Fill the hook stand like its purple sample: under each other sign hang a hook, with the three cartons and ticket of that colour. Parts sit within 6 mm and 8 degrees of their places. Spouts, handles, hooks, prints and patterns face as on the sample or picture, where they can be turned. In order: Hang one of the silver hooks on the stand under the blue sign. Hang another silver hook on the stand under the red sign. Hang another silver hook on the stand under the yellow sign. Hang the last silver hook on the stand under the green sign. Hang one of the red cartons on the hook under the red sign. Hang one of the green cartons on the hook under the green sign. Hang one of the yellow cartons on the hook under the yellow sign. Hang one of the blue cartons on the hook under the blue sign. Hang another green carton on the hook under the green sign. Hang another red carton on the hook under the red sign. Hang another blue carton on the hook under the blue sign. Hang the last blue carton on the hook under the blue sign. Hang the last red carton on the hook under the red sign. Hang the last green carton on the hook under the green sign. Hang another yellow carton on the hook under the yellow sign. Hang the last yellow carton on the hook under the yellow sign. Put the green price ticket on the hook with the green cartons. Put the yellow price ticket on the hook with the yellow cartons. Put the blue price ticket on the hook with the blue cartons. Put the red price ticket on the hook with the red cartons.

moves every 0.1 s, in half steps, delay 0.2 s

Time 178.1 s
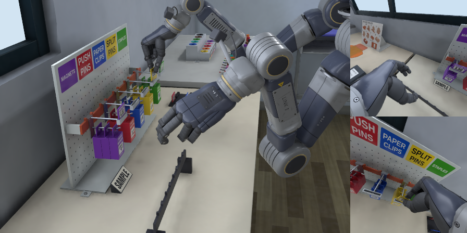C523 R480590550494599484407500538000t516538624i517550625m506545563r490543556l478542551e561593568 L499589435464582544577500563059t515490624i524416625m506416626r490460566l478461559e562615457

R500508494525500492500
R498512493523502491500t500511496
R498512493515502492500
R501510496508500494500
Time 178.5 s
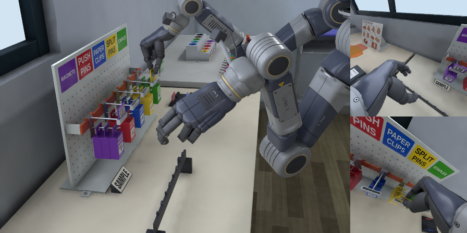C523 R480591550497600498407498538000t516538624i517550625m506545563r490543556l478542551e559590568 L499589435464582544577500563059t515490624i524416625m506416626r490460566l478461559e562615457

R501510498
hold
hold
R503496500
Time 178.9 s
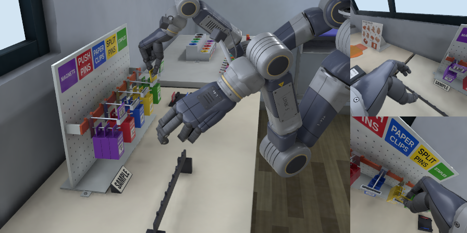C523 R479591549500600502407499538000t516538624i517551625m506545563r490543556l478542551e558589567 L499589435464582544577500563059t515490624i524416625m506416626r490460566l478461559e562615457

R504484501500500500500
R503480503
R503480503
hold
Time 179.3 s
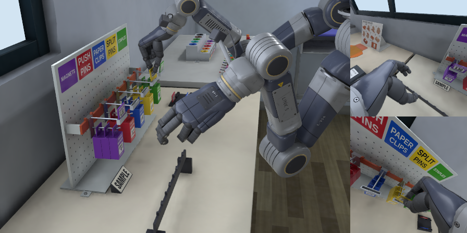C523 R479589550500600502407499538000t516538624i517551625m506545563r490543556l478542551e557587567 L499589435464582544577500563059t515490624i524416625m506416626r490460566l478461559e562615457

R503494500
hold
hold
R504498501495498506500
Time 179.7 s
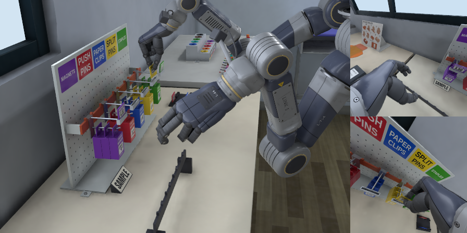C523 R480587549500600502407499538000t516538624i517551625m506545563r490543556l478542551e557586567 L499589435464582544577500563059t515490624i524416625m506416626r490460566l478461559e562615457

R506498502491496511500
R506498505488494511500
R506498505488492511500
R507498504488492511500
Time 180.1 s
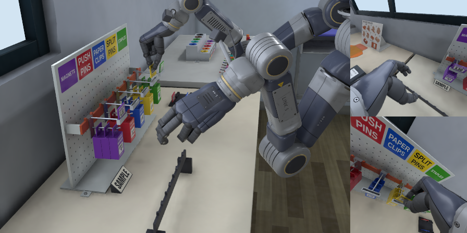C523 R480587550494600496407496535000t516538624i517551625m506545563r490543556l478542551e559590568 L499589435464582544577500563059t515490624i524416625m506416626r490460566l478461559e562615457

R506498502488494511500
R506498502488494511500
R505498504491494511500
R503508503495496506500
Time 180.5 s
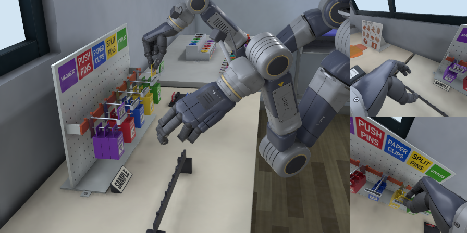C523 R480586550486598487405491531000t516538624i517551625m506545563r490543556l478542551e563595570 L499589435464582544577500563059t515490624i524416625m506416626r490460566l478461559e562615457

R503514503
R503518500
R502514501
R503508505
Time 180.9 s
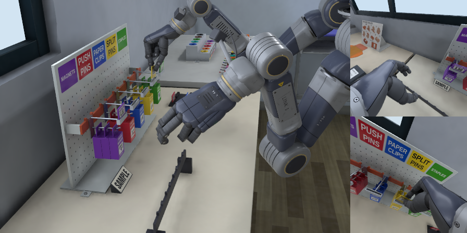C523 R480589550484597484405489529000t516538624i517551625m506545563r490543556l478542551e565598570 L499589435464582544577500563059t515490624i524416625m506416626r490460566l478461559e562615457

R503504508506502500500
R502504501515502497500
R501504490525500495500
R498506487523500491500
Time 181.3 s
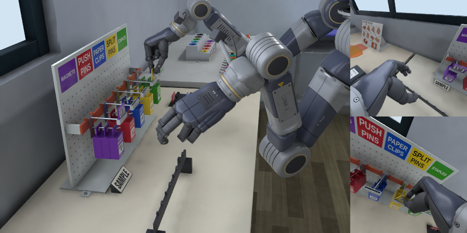C523 R480591551485598490405488530000t516538624i517551625m506545563r490543556l478542551e565598570 L499589435464582544577500563059t515490624i524416625m506416626r490460566l478461559e562615457

R496506489516500490500
hold
R503500500503500500500
hold
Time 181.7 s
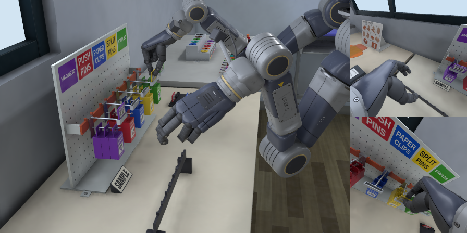C523 R480592549491600502405490528000t516538624i517551625m506545563r490543556l478542551e563595568 L499589435464582544577500563059t515490624i524416625m506416626r490460566l478461559e562615457

hold
Rt501508498
Rt500503500i500499500
Rt500499500i500501500
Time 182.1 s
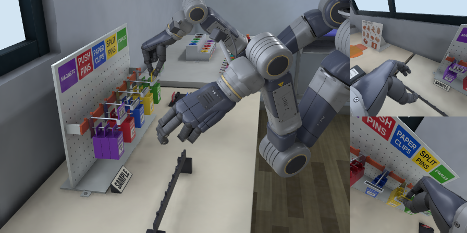C523 R480592549490599503405490528000t516538624i517551625m506545563r490543556l478542551e563595568 L499589435464582544577500563059t515490624i524416625m506416626r490460566l478461559e562615457

Rt500498500i499502501
Rt500497500i499503501
Rt500496499i499505501
Rt500491500i498512500m500499505r500498503l501498502
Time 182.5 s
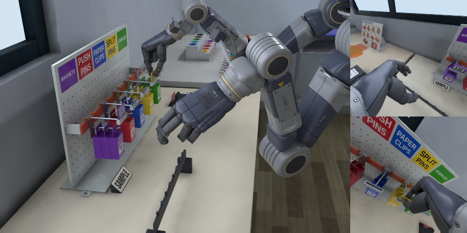C523 R480592549490599503405490528000t515535624i516553626m506545563r490543556l478542551e563595568 L499589435464582544577500563059t515490624i524416625m506416626r490460566l478461559e562615457

Rt500493500i499510499m500499506r500499503l501497503
Rt500498500m500500505r500498507l500498505
Rm500500502r500499505
R504496501i500501500m500500502r500500504l500500502
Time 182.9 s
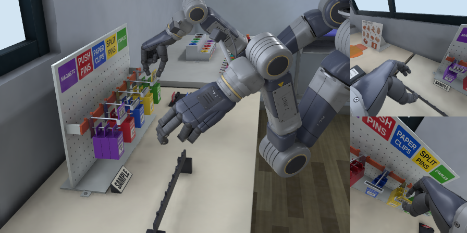C523 R480592549490599503405490528010t515528624i515563625m507544568r490541560l479539554e563595568 L499589435464582544577500563059t515490624i524416625m506416626r490460566l478461559e562615457

R514480512m500500502r500500502l501500502
R528464526500502500500m500500502r500500502
R545464549m500500502l501500502
R558474568500504500500m500500502r500500502
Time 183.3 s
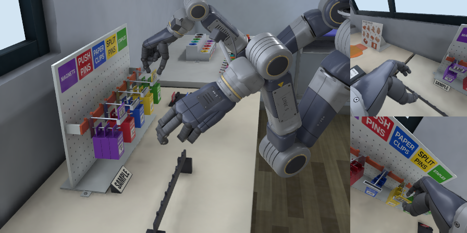C523 R482588552490599503405490529009t515530624i515564625m507544571r490541565l479539558e562594570 L499589435464582544577500563059t515490624i524416625m506416626r490460566l478461559e562615457

R563492583m500500502l500500501
R560510590500504500500l500500501e542530544
R555526592500504497500m499500502e550534543
R550536593500504497500
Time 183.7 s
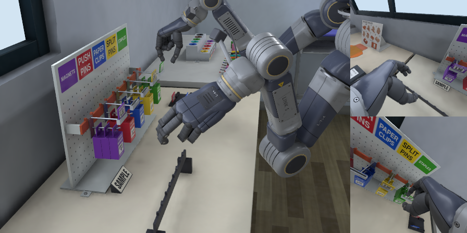C523 R495586568490599503406489531009t515530624i515564625m507544573r490541566l479539559e569599578 L499589435464582544578500563059t515490624i524416625m506416626r490460566l478461559e562615457

R541546590500504500500m500500501
R535556588500504500500
R529564586
R524568583501504498500
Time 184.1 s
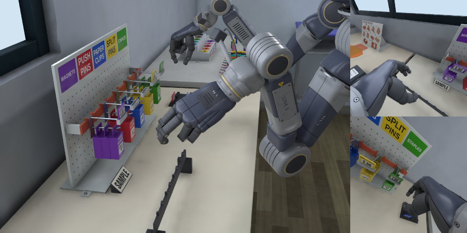C523 R504596588490599503406490534009t515530624i515564625m506544574r490541566l479539560e582608583 L499589436464582544577500563059t515490624i524416625m506416626r490460566l478461559e562615457

R517574578
R514578573500504500500
R509580566
R504576556502504501500
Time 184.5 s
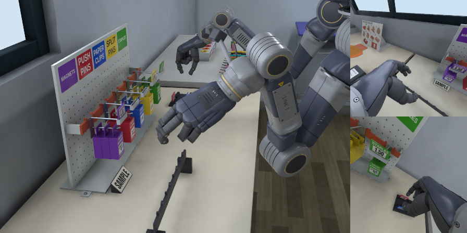C523 R508613605491600503407491536009t515530624i515564625m506544574r490541566l479539560e594615582 L499589436464582544577500563059t515490624i524416625m506416626r490460566l478461559e562615457

R502566541
R502550525
R501528511
hold
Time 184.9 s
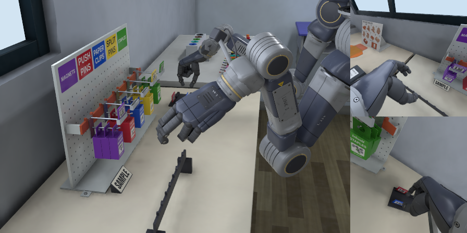C523 R508627615491600503408490538009t515530624i515564626m506544574r490541566l479539560e599618580 L499589436464582544577500563059t515490624i524416625m506416626r490460566l478461559e562615457

hold
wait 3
R500498497
hold
R501498498
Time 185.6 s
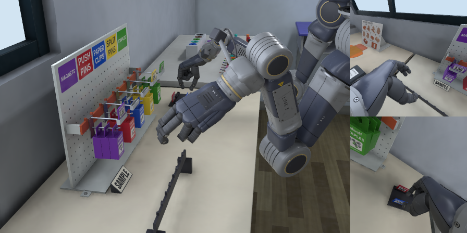C523 R508628615491600504408490538009t515530624i515564625m506544574r490541566l479539560e600618580 L499589436464582544577500563059t515490624i524416625m506416626r490460566l478461559e562615457

hold
hold
R503518500
R503538500t500503500i500496500
R503542500t500504500i500495500
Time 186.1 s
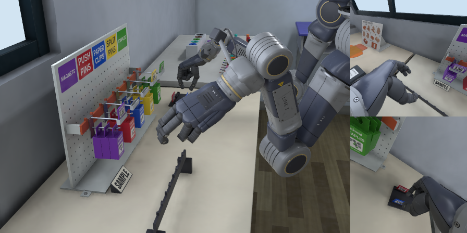C523 R508630615491599504408490538009t515530624i515564626m506544574r490541566l479539560e600618579 L499589436464582544577500563059t515490624i524416625m506416626r490460566l478461559e562615457

R503532500i501495500
R503518500t500503500i501494500
Rt500503500i501495500
Rt499503500i500494500
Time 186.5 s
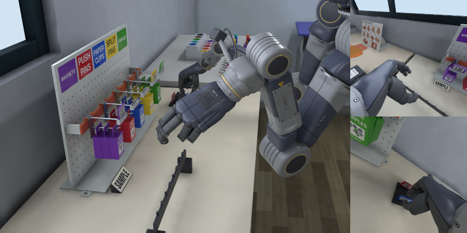C523 R508637615491600504408490538002t515534624i516558626m506544574r490541566l479539560e602619577 L499589436464582544577500563059t515490624i524416625m506416626r490460566l478461559e562615457

Rt499503500i500494499
Rt500504500
Rt500504500i500499499
Rt501500500i500498500
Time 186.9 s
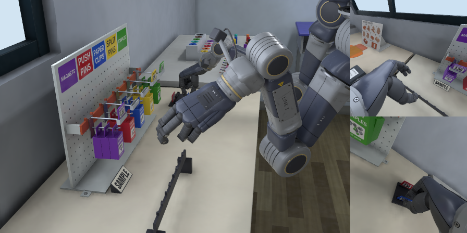C523 R508637615491600504408490538000t515537624i516553626m506544574r490541566l479539560e602619577 L499589436464582544577500563059t515490624i524416625m506416626r490460566l478461559e562615457

Rt501504498i501493498m500500499r500500498l500500499
R501496498t501507497i502489496m500500497r500500497l501500497
R501484498
R504470495i501493497m500500497r500500497l501501497
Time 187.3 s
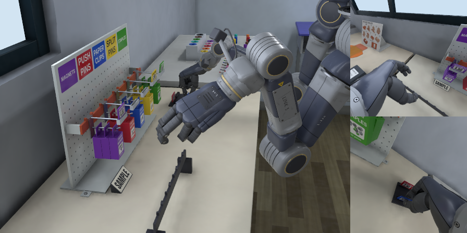C523 R508637615491599504408490538000t515537624i517551625m506544573r490541565l479539558e602619577 L499589436464582544577500563059t515490624i524416625m506416626r490460566l478461559e562615457

R509450484i501495498m500500497r500500497l501501497
R510440467499500502500i501496498m500500497r500500497
R510436445496500502500m500500497r500500497l500500498
R510434430494500500500
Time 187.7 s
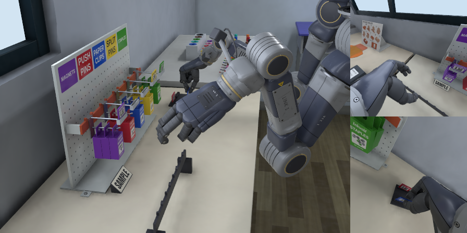C523 R509627612490599504408489538000t515536624i517549625m506544569r490541561l479540555e601619578 L499589436464582544577500563059t515490624i524416625m506416626r490460566l478461559e562615457

R506434419494500500500m500500497r500501497l500500498e480492504
R502438415496500502500e475490505
R498442414493500502500i500496498m500500497r500501498l500501498
R493444410493500502500
